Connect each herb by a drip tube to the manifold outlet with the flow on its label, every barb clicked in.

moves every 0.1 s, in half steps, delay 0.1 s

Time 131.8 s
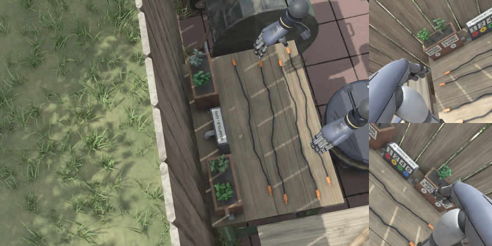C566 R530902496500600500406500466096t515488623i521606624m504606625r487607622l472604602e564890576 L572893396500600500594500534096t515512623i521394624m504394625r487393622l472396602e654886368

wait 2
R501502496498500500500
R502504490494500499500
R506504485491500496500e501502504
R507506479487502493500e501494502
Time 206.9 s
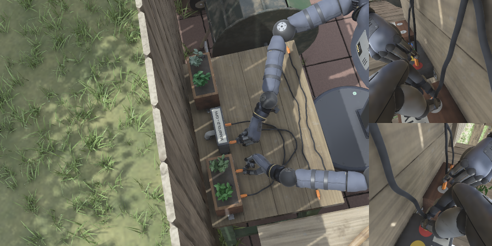C566 R491964423416553485523510403000t516538625i517551626m506544570r490540562l479539556e544919528 L496964391417554487509489401000t516465625i517449625m506457573r490460565l479461559e611917364

R459506507511494509500m500500497r500500497l500500498 L468502493490506505500m500500497r500500497l501500497
R457506508509496507500t501522491i504480491m500500497r500500497l500500498 L466502493490504505500m500500497r500500497l501500497
R455508510t501516494i503485494m500500497l500500498 L464502493t501481493i503516493m500500497r500500497
R455506508500504502500t500510497i502491497r499501499l500501499 L464502493500500502500t500487496i502510496m500500497r500500497l500500498
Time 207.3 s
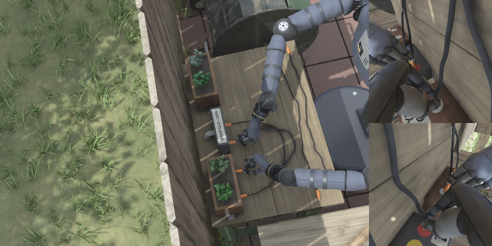C566 R490964423415550484528516405000t517539625i518552626m506544566r491540559l479540554e543916527 L495964391415551487505483402000t516465625i517451625m506457569r490460561l480461555e610917364

R457508508494508497500m500500501r499502500l500501500 L464502493508494499500t499490497i501507497r499499498l500499499
R465508507487514491500t497511496i498489496r500501501l500500501 L468500493516488495500r499499500e490500505
R476506502483516487500t498512496i500488495l500500501 L474500496520484496500m500500501l500499501e494498501
R474506502489512491500t499514495i501487495 L474500494514488497500i501508498e494502503
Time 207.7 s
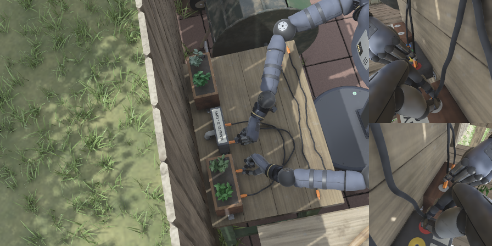C566 R489964424417554485522508403000t516539625i517552626m506544567r490541559l479540554e544918528 L495964391417555487510491401000t516465625i517450625m506457567r490459560l479460554e610917364

R474506502t500515495i502486495 L477502492m500500502r500500501l500500501e494500503
Rt500516495i503484494m500500499 L477502492502498502500
R474506504500502500500t500517494i503483493r499501499l500500499
Rt500518494i503482493l500501499 Lt500489497
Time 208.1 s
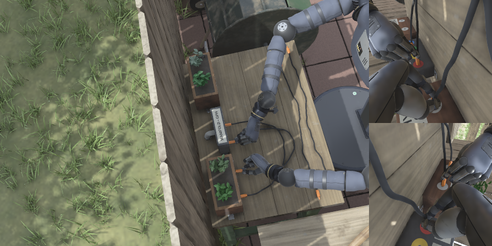C566 R489964424418556486520504402000t517539625i517552626m506544567r490541560l478540554e544920528 L495964391418556487513496401000t516466625i517450625m506457569r490459561l478460555e610917364

Rt499519493i501481492m500500499
R486506503t498516494i500484493 L475500492492504503500t500488497i502508497
R502502502t498506497i499495497m500500503r500499503l500500502 L473500492479512508500t500487497i502509497m500500499
R506502502t497495499i497506499m500499507r500500504l501498505 L472500494475514510500r500499499
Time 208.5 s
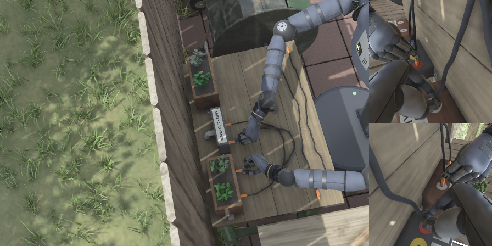C566 R490963424418555486519504402000t519539625i520552626m506544566r490542559l478541553e544920529 L495964391418555487510491401000t517466625i518450625m506457569r490459561l478460555e610917364

Rt496492499i496510499m500499507r500500504 L474498500481510508500t499489497i500508497
Rt498491500i497509499m500500505r500501503l500500503 L478492496489504507500
Rt499495500i497506499r500500502l500500502 L479492492t499488497m500500501r500500501
Ri499502500 L477494490t499487497i501508497
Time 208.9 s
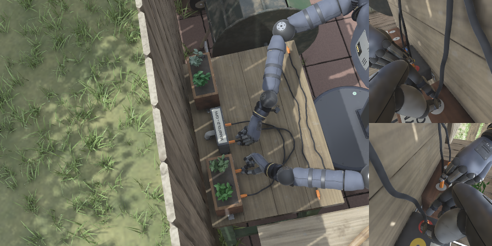C566 R491963424418555487519504402007t515531624i516563625m506543574r490542564l478540558e544921530 L494964392415550487504481402000t516466625i517451625m506457568r490458560l479460555e609916364

Rr500499501 L477494492
Ri500499501
Rr500499501 L477494492500500504500
Ri500499500
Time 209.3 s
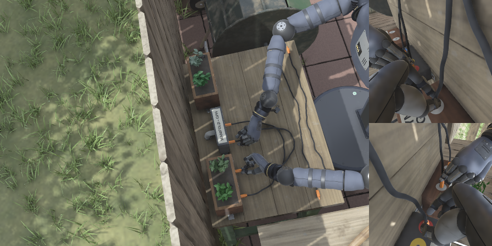C566 R491963424418555487519504402008t515531624i515564626m506543574r490541565l478539559e544921530 L494964391415550487503481402000t516466626i517451625m506457569r490459561l479460555e610916364

hold
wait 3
R492508497
R492510497
R494508499
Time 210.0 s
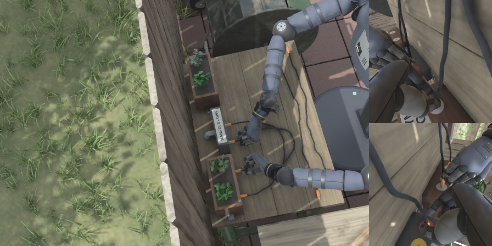C566 R491964424418555487519504402007t515530624i515563625m506543574r490541566l478539559e544921529 L494964391414550488503481402000t516466626i517451625m506457569r490459561l479460555e610917364

hold
hold
R498504500t500498500i500503500 L494498498
R502502500 L508498501t500491497i501504498m500500501r500501501l500501501
R504494502506500499500 L508492501498498500500t499499498i499494500m500500503r500500502l500500502
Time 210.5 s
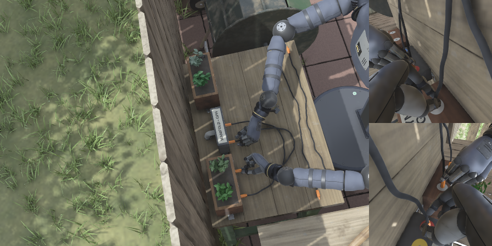C566 R491964424418556487519504402009t515530624i515564625m506544574r490541566l478539559e544922530 L495964392414549487504480402000t516466626i517450625m506457569r490459561l479460555e612916363

R509484507514502499500 L510482499496498498500t499505499i498486501m500500505r500500502l500500502
R519472516518510497500 L520472498498490496500t499505499i498485500r500500502
R528470526520518496500e491460491 L535470495501478492500i499488500r500500502l500500502
R531474535521526494500 L541474493503470492500i500495500r500500502
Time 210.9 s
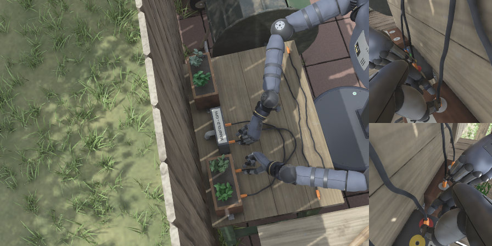C566 R492962426418557494515512402011t515529624i515565625m506544574r490541566l478539559e543917529 L497961391416551483507479402007t515469625i515439626m506457574r490459563l478460557e613912362

R531480543517530491500 L541482491504468494500i500499500e529452484
R532484551513532491500 L543486492506468495500r500501501l501501501e535470487
R533488561513534491500 L547488490509466493500r500501501e539490489
R539492567511534491500 L553490486509464493500e547504490
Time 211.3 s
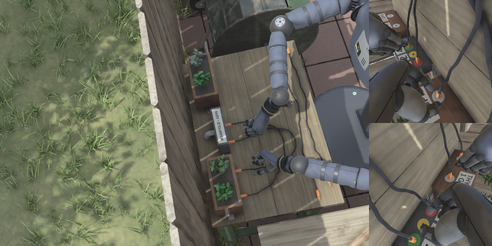C566 R501957438424562522493526404011t515529624i515565625m506544574r490541566l478539559e541911530 L508957388426556464531481407011t515472624i515435625m506456574r490460566l478461559e623903357

R542492574509536491500 L558492483508464495500e551502490
R543494580505536490500 L562494479508462497500
R545498586503536490500 L564494477510462497500
R547502590501536490500 L566500477510464497500
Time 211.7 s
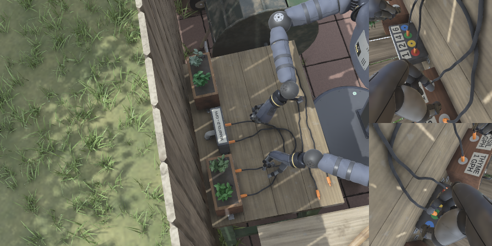C566 R509956453435564541473531409011t515529624i515565625m506544574r490541566l478539559e540910534 L520955384438561451552485416011t515472624i515435625m506456574r490460566l479461560e632903356

R546504592499538492500 L566502477510464497500
R548506594496538496500 L566504475510462499500
R548508594494538498500e501514554 L566506475510462501500
R546508592492536497500e503512554 L566506477510464501500
